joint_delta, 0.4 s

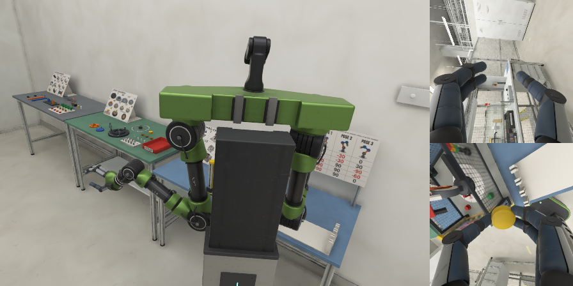R joints 26 -1 130 47 -90 140, 475 -278 1098, 24 19 -95, -80 -52 -31, 29, tips 0 -22 144, 12 24 146, -12 25 146. L joints 77 -17 140 0 -77 0, 177 662 1175, 22 97 -7, -1 -7 -100, 49, tips 0 34 146, 12 -33 146, -12 -32 146. Torso joints 734. Base. Camera -816 107 1842, 91 1 -41, 4 -100 6

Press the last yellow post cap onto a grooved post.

R500499502500499501485t500527488i500474489m500472488 L502500500502500498499t500500500i500500500m500500500 B500500500
